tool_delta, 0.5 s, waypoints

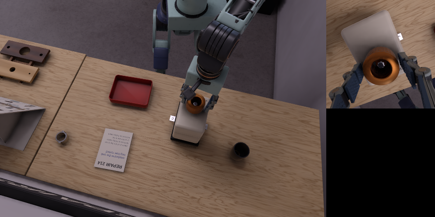R 125 635 319, -1 100 -1, -92 0 39, 69. Base. Camera 820, 2 91 42, 100 -3 0

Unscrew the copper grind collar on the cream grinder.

R500501501500500499475 B500500500
